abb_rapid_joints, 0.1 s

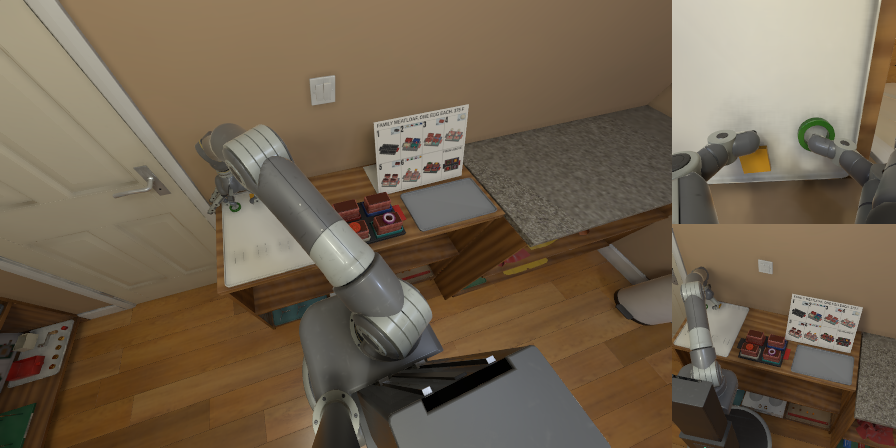R joints -26 58 -4 65 -15 67 -76, 699 288 30, 0 0 -100, 17 99 0, 52, tips 0 -39 161, 30 125 157, 0 37 163, -30 125 157. Torso joints 793. Base. Camera 5 132 789, 51 -19 -84, -34 -94 0
MoveAbsJ [-26.1,58.3,-3.5,64.9,-14.6,66.5,-76.2], vmax, fine, tool0;
g_MoveTo 52.1;
Set_thumb [0.0,-38.5,160.9];
Set_index [30.3,124.7,156.8];
Set_middle [0.0,36.8,163.3];
Set_ring [-30.3,124.6,156.9];
Set_torso [793.0];
Set_base [0.0,0.0,0.0];

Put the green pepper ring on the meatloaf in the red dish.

MoveAbsJ [-25.9,58.6,-2.4,64.1,-15.9,67.0,-80.3], vmax, fine, tool0;
g_MoveTo 53.0;
Set_thumb [0.0,-38.7,161.1];
Set_index [30.3,124.6,156.9];
Set_middle [0.0,36.8,163.4];
Set_ring [-30.3,124.2,157.4];
